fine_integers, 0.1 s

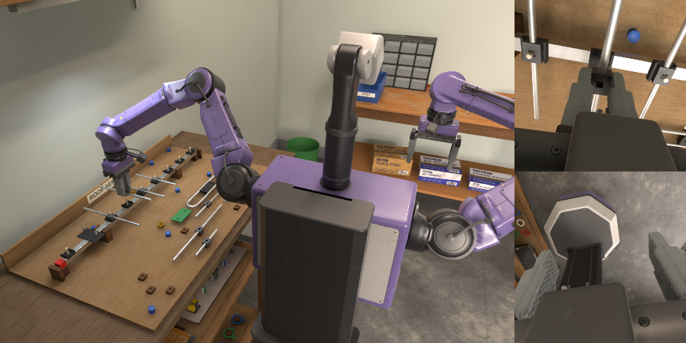R 380 -189 300, 0 0 -100, 0 -100 0, 94. L 130 705 123, 0 0 -100, 100 0 0, 19. Base. Camera -698 -145 859, 78 35 -52, 40 -92 -1
38033,-18863,30043,-31402,-22,-12,9400,12998,70472,12305,-22154,-22258,54,1921,0,0,0

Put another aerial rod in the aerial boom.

38034,-18888,30032,-31399,-22,-10,9400,13004,70482,11789,-22143,-22271,49,21,0,0,-1
